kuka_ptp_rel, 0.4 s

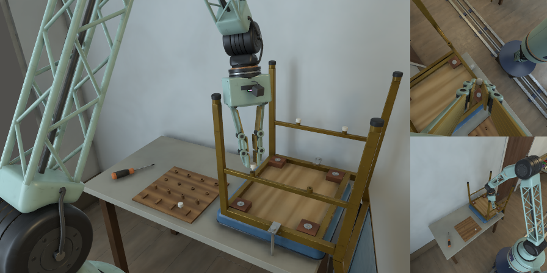R joints 52 27 117 -15 46 142, 348 -503 306, -25 1 -97, 4 100 0, 18. Torso joints 46. Base. Camera -447 -189 803, 87 -20 -44, -25 -97 -6

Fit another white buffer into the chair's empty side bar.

PTP_REL {A1 -0.15, A2 0.64, A3 0.07, A4 -0.13, A5 -0.65, A6 0.36}
GRIP(0.0)
